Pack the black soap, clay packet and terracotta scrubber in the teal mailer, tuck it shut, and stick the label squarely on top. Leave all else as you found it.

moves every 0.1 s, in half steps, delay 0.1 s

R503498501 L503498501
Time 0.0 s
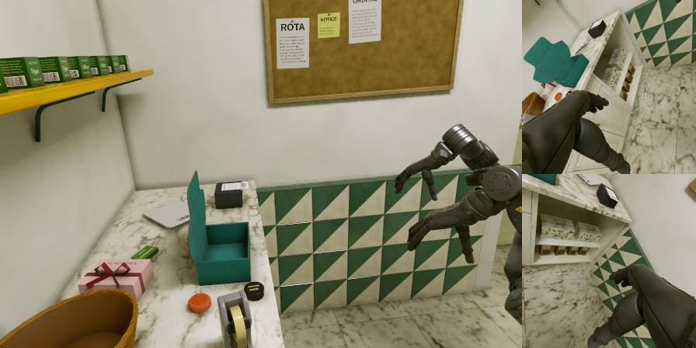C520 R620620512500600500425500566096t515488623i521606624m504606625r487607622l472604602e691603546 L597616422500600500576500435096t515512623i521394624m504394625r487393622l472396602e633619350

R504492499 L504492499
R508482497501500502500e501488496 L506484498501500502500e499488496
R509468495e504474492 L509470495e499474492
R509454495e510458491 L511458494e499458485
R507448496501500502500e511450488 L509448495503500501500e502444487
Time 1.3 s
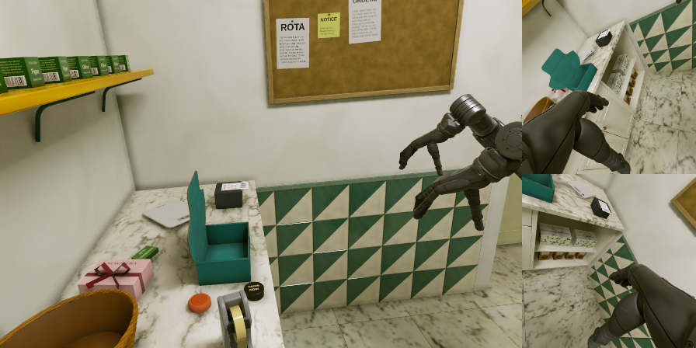C520 R622596510499600501425499566096t515488623i521606624m504606625r487607622l472604602e697580540 L598593420499600501575501434096t515512623i521394624m504394625r487393622l472396602e637593345

R503456501e510450486 L503454501e507442489
R503454501e510450486 L503452501e507440489
R502450499e510448486 L503450501e508438491
R503452501e510448484 L503450501e508438491
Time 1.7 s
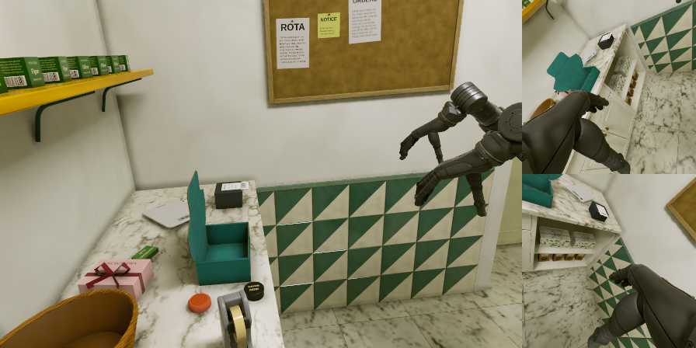C520 R622588510499600501425499566096t515488623i521606624m504606625r487607622l472604602e700571538 L598585420499600501576501434096t515512623i521394624m504394625r487393622l472396602e638581343

R501452502e510450484 L501452502e506440494
R501454504e508452485 L501452502e506442494
R501454502e508452485 L501452502e504442494
R501454504500500500500e508452487 L501452502e504442494
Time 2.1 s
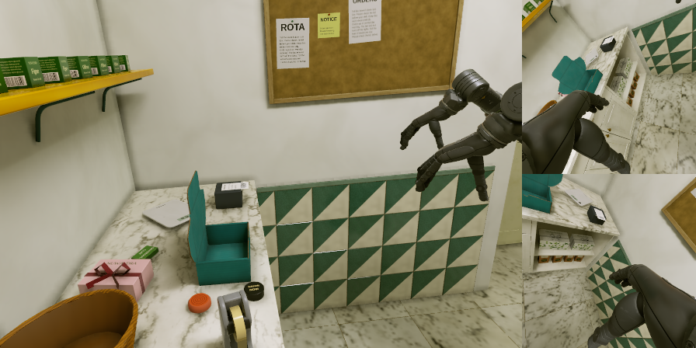C520 R622579510499600501425499566096t515488623i521606624m504606625r487607622l472604602e702562535 L598576421499600501576501434096t515512623i521394624m504394625r487393622l472396602e640569342

R501454502e506452485 L501454502498500501500e505442496
R501456504e506454485 L501454502e503444497
R501458502e504456488 L501456504e503446497
R501460504e504456488 L499458504500500500500e503448495
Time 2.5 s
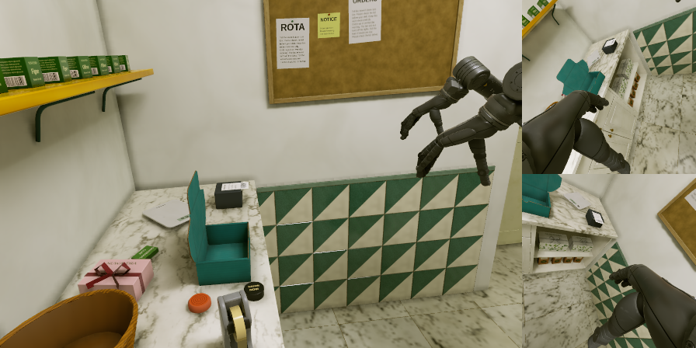C520 R621571511499600501425499566096t515488623i521606624m504606625r487607622l472604602e703553533 L598568421499600500575501434096t515512623i521394624m504394625r487393622l472396602e641558341

R499466503499500498500e503458491 L499464504e500452494
R499474504e502466493 L499472503499500498500e498462494
Re499480496 Le495478497
R499496504 L499496503
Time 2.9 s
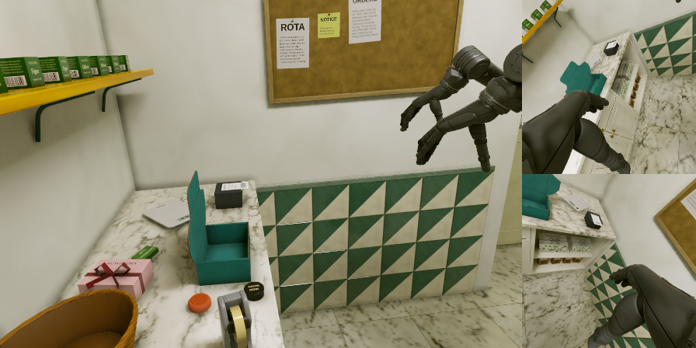C520 R621565511500600500425500566096t515488623i521606624m504606625r487607622l472604602e704545531 L597561421500600500575500434096t515512623i521394624m504394625r487393622l472396602e641548340

L501498504
hold
hold
hold
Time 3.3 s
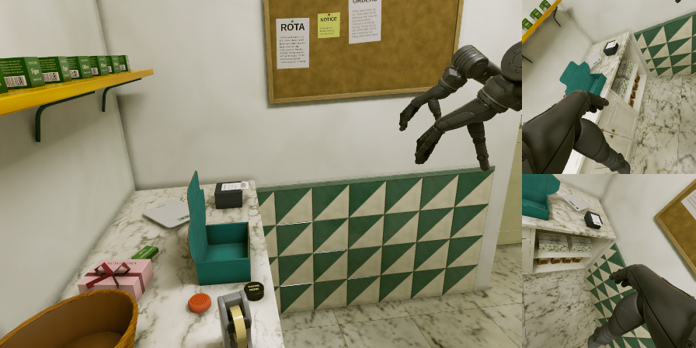C520 R620565512500600500425500566096t515488623i521606624m504606625r487607622l472604602e704545531 L597561422500600500575500434096t515512623i521394624m504394625r487393622l472396602e641548340

hold
B503499504
B509497510
B516495518
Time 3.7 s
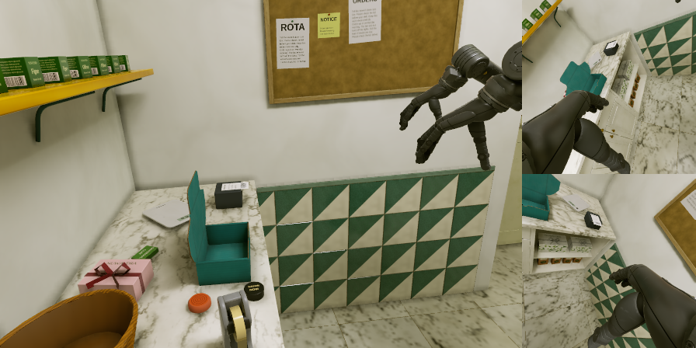C520 R620564511500600501425500566096t515488623i521606624m504606625r487607622l472604602e704545531 L597561421500600500576500435096t515512623i521394624m504394625r487393622l472396602e641548341

R500502506498500501500 L498498507 B523493525
B529491532
B535490539
B541488545
